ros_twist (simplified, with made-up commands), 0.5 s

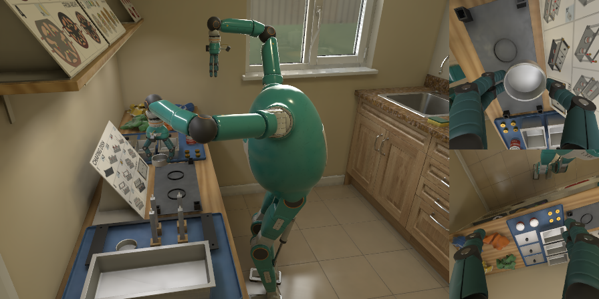R 326 -295 410, 0 0 -100, 0 100 0, 126, tips 0 -75 146, 12 74 147, -12 74 147. L 490 261 168, -1 1 -100, 100 0 -1, 61, tips 0 42 145, 12 -37 147, -12 -37 147. Base. Camera 94 1416 775, 10 -90 -43, -99 -10 -1

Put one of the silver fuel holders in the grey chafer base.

right_twist: {linear: {x: 0.000, y: 0.000, z: 0.000}, angular: {x: 0.00, y: 0.00, z: 0.00}}
right_gripper: {position: 0.126}
right_thumb: {thumb_x: 0.000, thumb_y: 0.000, thumb_z: 0.000}
right_index: {index_x: 0.000, index_y: 0.000, index_z: 0.000}
right_middle: {middle_x: 0.000, middle_y: 0.000, middle_z: 0.000}
left_twist: {linear: {x: -0.028, y: -0.180, z: -0.128}, angular: {x: 0.00, y: 0.00, z: 0.00}}
left_gripper: {position: 0.046}
left_thumb: {thumb_x: 0.000, thumb_y: 0.000, thumb_z: 0.000}
left_index: {index_x: 0.000, index_y: 0.000, index_z: 0.000}
left_middle: {middle_x: 0.000, middle_y: 0.000, middle_z: 0.000}
cmd_vel: {linear: {x: 0.000, y: 0.000}, angular: {z: 0.000}}
